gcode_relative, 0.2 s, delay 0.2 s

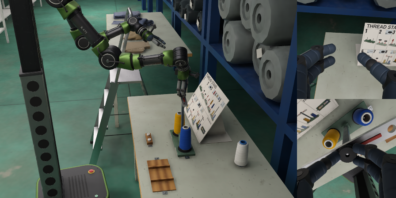R 643 -393 1053, -1 -1 -100, -62 -78 1, 19, tips 0 -19 144, 12 18 146, -12 17 146. L 696 113 1164, 80 -18 -57, -22 -98 0, 36, tips 0 27 146, 12 -26 146, -12 -26 147. Base. Camera 44 -1885 1802, 24 87 -44, 96 -27 -2

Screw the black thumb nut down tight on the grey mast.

T1 G91 G1 X0.0 Y0.0 Z0.0 A0.0 B-0.1 C-21.1 S4.5
T1 M100 (thumb) 0.0 -1.2 0.2
T1 M100 (middle) 0.0 1.0 0.1
T2 G91 G1 X0.0 Y0.0 Z0.0 A0.0 B0.0 C0.0 S35.8
